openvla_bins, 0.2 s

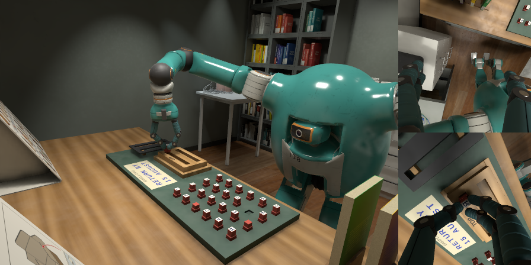R -109 41 888, 3 94 34, 99 -7 10, 4, tips 0 -10 145, 12 13 147, -12 8 145. L 469 -68 485, -5 96 29, -77 -22 60, 126, tips 0 75 145, 12 -74 147, -12 -74 147. Base. Camera 376, 4 -96 -29

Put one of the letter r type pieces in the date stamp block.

128 132 129 127 129 126 0 128 128 128 128 128 128 128 128 128 128 128 128 128 128 128 255 128 128 128 128 128 128 128 128 128 128 128 128
